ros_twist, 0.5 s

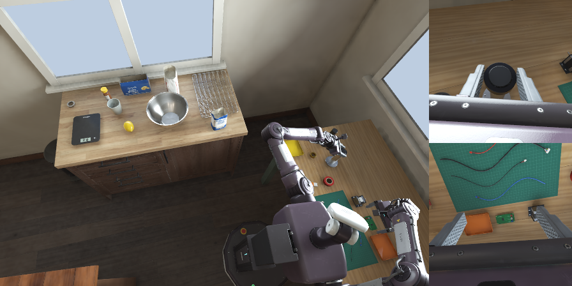R 439 66 265, 0 0 -100, 0 100 0, 110. L 505 482 157, 79 -21 -57, -26 -97 0, 49. Base. Camera -395 -54 1427, 9 47 -88, 99 -13 3

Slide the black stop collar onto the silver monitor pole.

right_twist: {linear: {x: 0.000, y: 0.000, z: 0.000}, angular: {x: 0.00, y: 0.00, z: 0.00}}
right_gripper: {position: 0.110}
left_twist: {linear: {x: 0.000, y: 0.000, z: -0.157}, angular: {x: 0.00, y: 0.00, z: 0.00}}
left_gripper: {position: 0.040}
cmd_vel: {linear: {x: 0.000, y: 0.000}, angular: {z: 0.000}}
